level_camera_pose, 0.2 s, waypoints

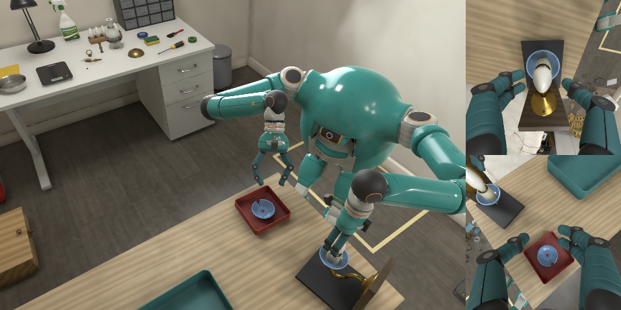R 125 736 618, -4 79 -61, -100 0 6, 45, tips 0 -32 145, 12 31 147, -12 31 147. L 300 763 430, 0 100 0, 75 0 66, 59, tips 0 38 145, 12 -37 147, -12 -37 146. Base. Camera 968, 1 71 70, 100 -1 0
R531684404496579439400500506045t500500500i500500500m500500500 L575691358500600500575500566059t500500500i500500500m500500500 B500500500

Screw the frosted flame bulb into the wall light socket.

Rt500501500 L576680358500600500575500566070t500507500i500495500m500494500
